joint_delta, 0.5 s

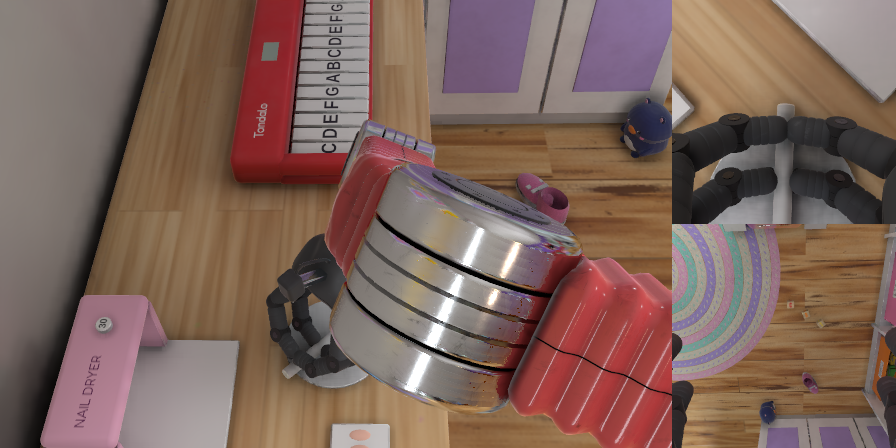R joints 113 11 -85 90 106 -97 -9, 469 39 243, 0 0 -100, 0 100 0, 126, tips 18 -74 147, 18 74 147, -18 74 147, -18 -74 147. L joints -25 113 -7 93 -90 74 55, 321 688 21, -36 36 -86, 71 71 0, 0, tips 18 8 130, 18 -5 130, -18 -11 131, -18 12 130. Torso joints 342. Camera -61 609 735, 62 6 -78, 4 -100 -5

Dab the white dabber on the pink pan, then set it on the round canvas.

L487498507497498494503500t500499500i500502499m500504498r500496498
